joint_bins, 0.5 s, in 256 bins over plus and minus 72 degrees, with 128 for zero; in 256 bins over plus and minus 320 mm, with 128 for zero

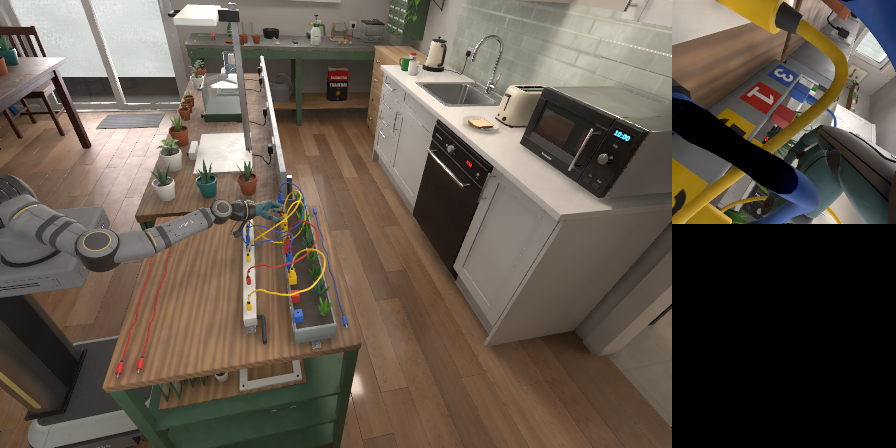R joints 38 111 95 72 -163 20 -23, 752 56 906, 89 -34 -31, 37 93 2, 14, tips 14 21 90, 14 57 91, 6 38 58. Torso joints 563. Base. Camera 665 -833 1595, 22 75 -63, 97 -24 6

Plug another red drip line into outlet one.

136 123 123 148 135 142 127 38 128 128 128 128 128 128 128 128 129 128 128 128 128
